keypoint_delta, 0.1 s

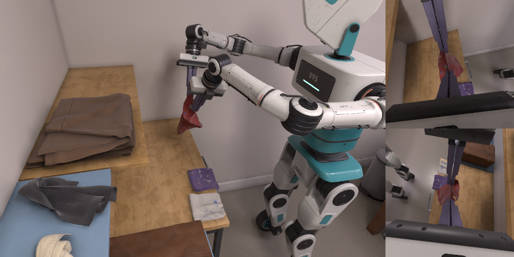R 2 469 975, -5 90 -44, -95 -17 -24, 2. L 25 490 895, -27 86 44, 95 18 24, 2. Base. Camera 1575, 1 55 83, 100 -3 0

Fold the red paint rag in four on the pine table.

R499498503494500500503501503 L500501498504503498496501496 B500500500
